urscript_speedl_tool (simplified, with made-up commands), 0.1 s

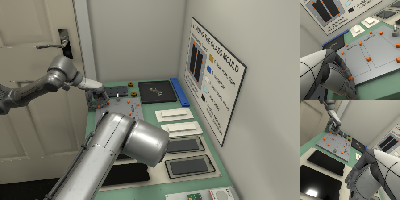R -10 519 444, 0 99 12, 2 -12 99, 0, tips 22 47 87, 19 51 134, 7 47 80, -11 44 72. L -210 608 783, 8 100 -5, -94 6 -32, 1, tips 18 -38 122, 19 -64 124, 7 -47 76, -11 -44 68. Base. Camera 611, 1 58 81, 100 -2 0

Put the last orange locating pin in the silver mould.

right: speedl(in_tool([0.000, 0.000, 0.000, 0.00, 0.00, 0.00]), a=5)
right: rq_move(255)
right: set_thumb([0.000, 0.000, 0.000])
right: set_index([0.000, 0.000, 0.000])
right: set_middle([0.000, 0.000, 0.000])
right: set_ring([0.000, 0.000, 0.000])
left: speedl(in_tool([0.000, 0.000, 0.000, 0.00, 0.00, 0.00]), a=5)
left: rq_move(247)
left: set_thumb([0.000, 0.011, 0.000])
left: set_index([0.000, 0.000, 0.000])
left: set_middle([0.000, 0.000, 0.000])
left: set_ring([0.000, 0.000, 0.000])
set_base([0.000, 0.000, 0.00])
